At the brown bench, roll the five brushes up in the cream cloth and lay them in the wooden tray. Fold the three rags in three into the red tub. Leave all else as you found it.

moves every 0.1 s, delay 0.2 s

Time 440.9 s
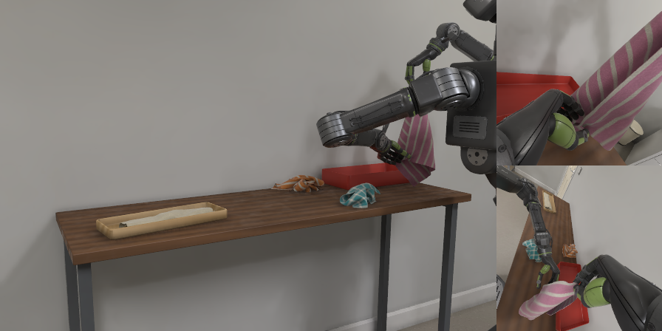C509 R665497688500600500400500506000t515546621i521556625m504554624r487552622l472553609e754486694 L655562680587547514516500401023t515473624i521434625m504434625r488435622l472433609e569531591

Lt500496500i500505500m500504500r500506500l500506500
Li500505500m500504500r500506500l500506500
Lt500496500i500505500m500504500r500506500l500506500
Lt500496500i500505500m500504500r500506500l500506500
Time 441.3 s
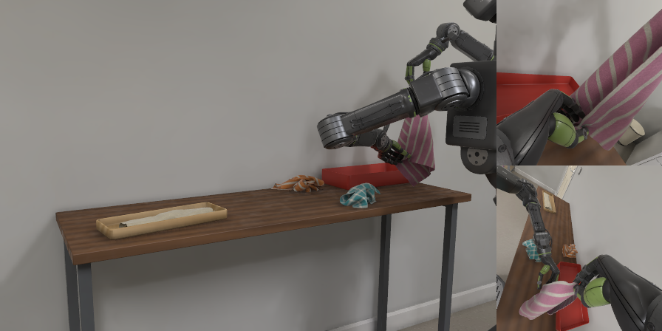C509 R665497688500600500400500506000t515546621i521556625m504554624r487552622l472553609e754486694 L655562680587547515517500401014t515469624i521440625m504439625r488442622l472440610e569531591

Lt500496500i500505500m500504500r500506500l500506500
Lt500496500i500505500m500505500r500506500l500506500
Lt500496500i500506500m500505500
Lt499496500i500506499m500505500
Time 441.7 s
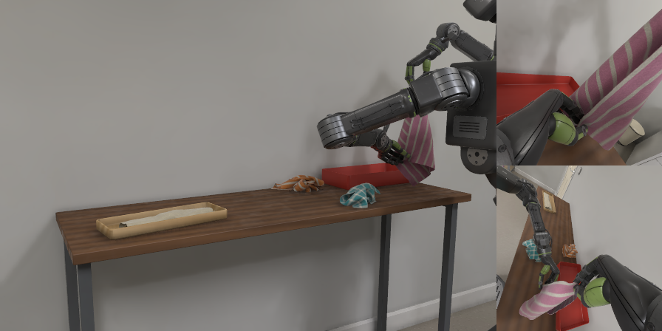C509 R665497688500600500400500506000t515546621i521556625m504554624r487552622l472553609e754486694 L655562680587547515517500401004t516465624i521446626m504444625r487450622l472447610e569531591

Lt499495500i500505499m500505500
Lt500494500m500505500
Lt500493500
Lt501492498i499505498m500502499
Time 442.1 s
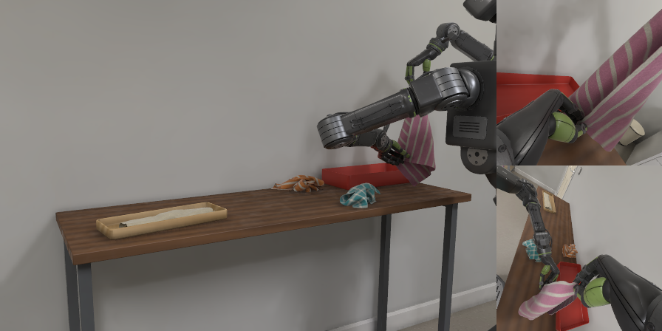C509 R665497688500600500400500506000t515546621i521556625m504554624r487552622l472553609e754486694 L655562680587547515517500401000t515463625i521449626m504450626r487453622l472451610e569531591

Lt502483494i499511496m500505497
Lt503475490i498515494m500507496
Lt503473488i498516493m501508496
hold
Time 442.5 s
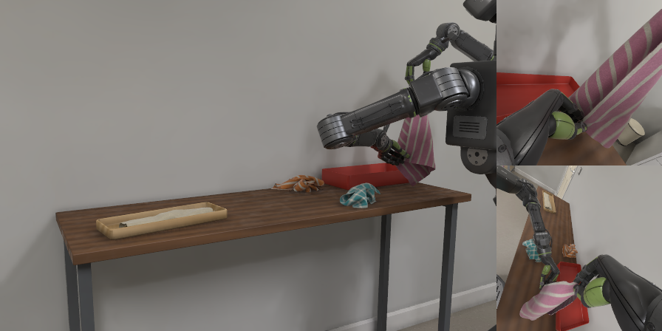C509 R665497688500600500400500506000t515546621i521556625m504554624r487552622l472553609e754486694 L655562680587547515517500401000t514461625i522450626m504451626r487453622l472451610e569531591

hold
hold
hold
hold
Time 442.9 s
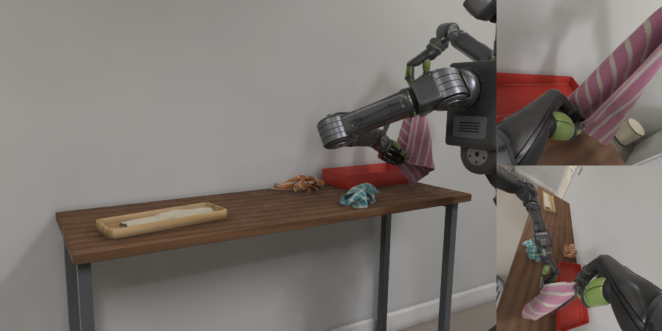C509 R665497688500600500400500506000t515546621i521556625m504554624r487552622l472553609e754486694 L655562680587547515517500401000t510461625i517451625m505450626r487453622l472451610e569531591

hold
hold
hold
hold
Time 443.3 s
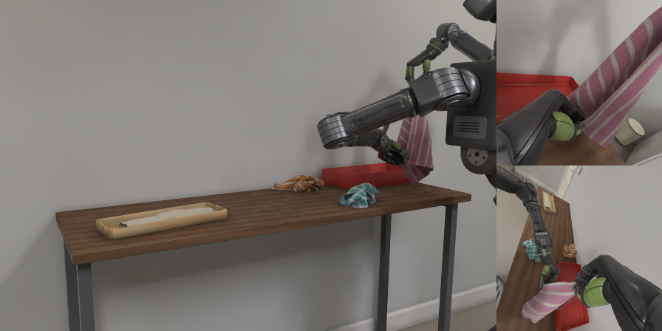C509 R665497688500600500400500506000t515546621i521556625m504554624r487552622l472553609e754486694 L655562680587547515517500401000t510460624i517451625m505450627r487453622l472451610e569531591

hold
hold
hold
hold
